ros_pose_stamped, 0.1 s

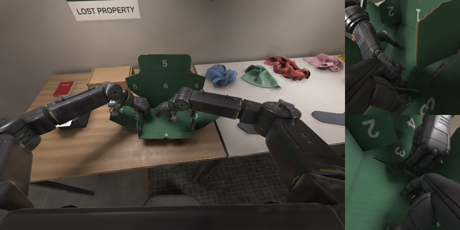R 507 36 15, 0 0 -100, 47 88 0, 55, tips 13 9 104, 18 75 105, 3 78 105, -11 79 102, -23 78 91. L 527 139 32, 22 3 -97, 1 100 3, 0, tips 11 -32 104, 19 -42 104, 3 -42 105, -11 -42 102, -23 -42 92. Base. Head -1 53. Camera 122 -2 553, 60 -1 -80, -2 -100 0
right_pose: {position: {x: 0.5071, y: 0.0358, z: 0.0146}, orientation: {x: 0.243, y: 0.970, z: 0.000, w: 0.000}}
right_gripper: {position: 0.0550}
right_thumb: {thumb_x: 0.0125, thumb_y: 0.0089, thumb_z: 0.1043}
right_index: {index_x: 0.0176, index_y: 0.0749, index_z: 0.1054}
right_middle: {middle_x: 0.0030, middle_y: 0.0782, middle_z: 0.1046}
right_ring: {ring_x: -0.0106, ring_y: 0.0786, ring_z: 0.1024}
right_little: {little_x: -0.0229, little_y: 0.0780, little_z: 0.0906}
left_pose: {position: {x: 0.5271, y: 0.1388, z: 0.0317}, orientation: {x: 0.006, y: 0.993, z: 0.016, w: 0.113}}
left_gripper: {position: 0.0000}
left_thumb: {thumb_x: 0.0110, thumb_y: -0.0321, thumb_z: 0.1040}
left_index: {index_x: 0.0190, index_y: -0.0416, index_z: 0.1044}
left_middle: {middle_x: 0.0032, middle_y: -0.0421, middle_z: 0.1049}
left_ring: {ring_x: -0.0110, ring_y: -0.0422, ring_z: 0.1020}
left_little: {little_x: -0.0231, little_y: -0.0419, little_z: 0.0923}
base: {forward: 0.0000, left: 0.0000, turn_left: 0.000}
head: {pan: -0.015, tilt: 0.930}

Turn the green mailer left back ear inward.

right_pose: {position: {x: 0.5047, y: 0.0327, z: 0.0425}, orientation: {x: 0.241, y: 0.971, z: -0.001, w: 0.001}}
right_gripper: {position: 0.0625}
right_thumb: {thumb_x: 0.0124, thumb_y: 0.0023, thumb_z: 0.1048}
right_index: {index_x: 0.0179, index_y: 0.0777, index_z: 0.1053}
right_middle: {middle_x: 0.0032, middle_y: 0.0767, middle_z: 0.1049}
right_ring: {ring_x: -0.0106, ring_y: 0.0789, ring_z: 0.1024}
right_little: {little_x: -0.0231, little_y: 0.0792, little_z: 0.0899}
left_pose: {position: {x: 0.5285, y: 0.1412, z: 0.0242}, orientation: {x: 0.001, y: 0.994, z: 0.016, w: 0.105}}
left_gripper: {position: 0.0002}
left_thumb: {thumb_x: 0.0219, thumb_y: -0.0651, thumb_z: 0.0850}
left_index: {index_x: 0.0159, index_y: -0.0291, index_z: 0.0979}
left_middle: {middle_x: 0.0041, middle_y: -0.0331, middle_z: 0.1001}
left_ring: {ring_x: -0.0100, ring_y: -0.0372, ring_z: 0.1000}
left_little: {little_x: -0.0256, little_y: -0.0388, little_z: 0.0914}
base: {forward: 0.0001, left: 0.0002, turn_left: 0.000}
